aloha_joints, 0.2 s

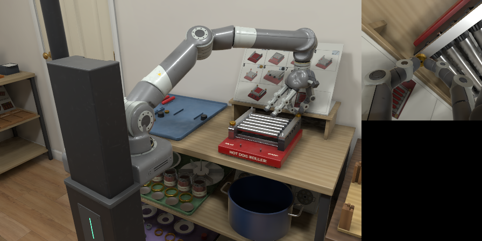R joints 1 58 -64 65 22 99 134, 655 -352 133, 6 0 -100, -76 65 -4, 5, tips 0 -15 176, 30 125 157, 0 13 178, -30 125 157. Torso joints 696. Base. Camera -592 -725 620, 72 58 -39, 61 -79 -5
[0.018, 1.007, -1.124, 1.130, 0.391, 1.725, 2.340, 0.03, 0.000, -0.015, 0.176, 0.030, 0.125, 0.157, 0.000, 0.013, 0.178, -0.030, 0.125, 0.157, 0.696, 0.000, 0.000, 0.000]

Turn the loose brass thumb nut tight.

[0.000, 1.059, -1.211, 1.122, 0.454, 1.786, 2.685, 0.03, 0.000, -0.015, 0.176, 0.030, 0.124, 0.158, 0.000, 0.013, 0.178, -0.030, 0.124, 0.157, 0.696, 0.000, 0.000, 0.000]
